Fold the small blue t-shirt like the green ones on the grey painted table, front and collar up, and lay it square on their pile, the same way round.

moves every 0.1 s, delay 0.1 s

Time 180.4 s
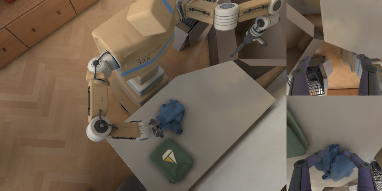C574 R522793283528594520445498583049t500467646i500532647e453699272 L639742390500600500424500435126t500575646i500426647e586668384

hold
hold
R500498500500500500500
hold
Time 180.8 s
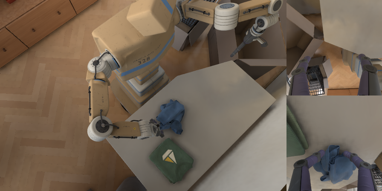C574 R521793283528594519444500583049t500467646i500532647e454699272 L639742390500600500424500435126t500575646i500426647e586668384

hold
hold
R499499501
R498500501
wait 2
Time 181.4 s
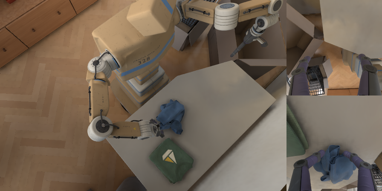C574 R521794283528594519444500583049t500467646i500532647e453699272 L639742390500600500424500435126t500575646i500426647e586668384

hold
R500501501
R501504502
R502507503
R503509504
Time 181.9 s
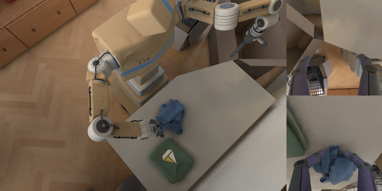C574 R521795283528594519444500583049t500467646i500532647e454699272 L639742390500600500424500435126t500575646i500426647e586668384

R504510504
R504510503
R503508503e509504500
R501505503
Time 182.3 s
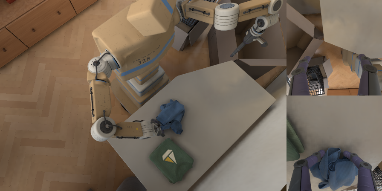C574 R523800285528594520444500583049t500467646i500532647e457703272 L639742390500600500424500435126t500575646i500426647e586668384

R500502502
R500501501
hold
hold
Rt500505500i500496500
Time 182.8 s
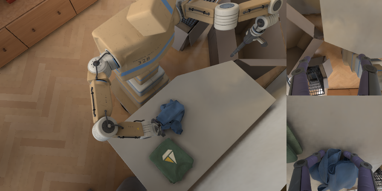C574 R524801285528594520444500583049t500467646i500533646e458703272 L639742390500600500424500435126t500575646i500426647e586668384

hold
Rt500505500
Rt500505500i500495500
Rt500505500
Rt500505500i500501500
Rt500505500i500502500
